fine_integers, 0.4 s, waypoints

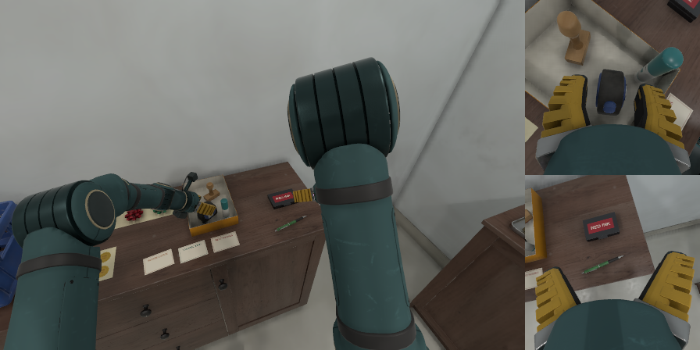R 532 -362 193, 70 -8 -71, -11 -99 0, 87. L 714 -29 77, 34 -58 -74, -86 -51 0, 56. Camera 90 -29 716, 72 -26 -65, -34 -94 0
53208,-36181,19292,28601,-1492,11826,8715,71431,-2884,7672,22852,-13025,8895,5582

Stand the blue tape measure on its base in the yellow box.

53177,-36156,19285,28599,-1488,11825,8720,70132,-638,15778,22436,-12776,9535,8693
